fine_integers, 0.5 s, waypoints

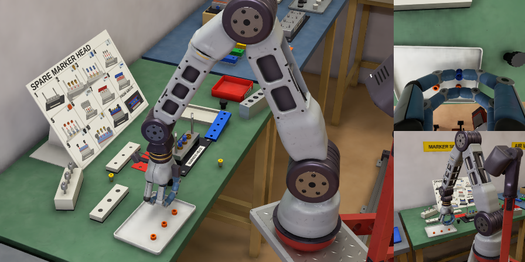R 603 -229 33, -1 0 -100, -76 -65 0, 8, tips 18 -12 130, 18 12 130, -18 6 129, -18 -6 130. Base. Camera 1003 909 1078, -33 -76 -56, -91 41 0
60347,-22898,3289,28498,-13197,-110,809,1842,-1193,13029,1842,1217,13006,-1842,623,12948,-1842,-561,12953,0,0,0

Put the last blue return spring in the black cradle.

56686,-28206,9939,30334,-5497,-231,0,1842,-897,12851,1842,612,12744,-1842,150,12669,-1842,-56,12672,-6,5,1
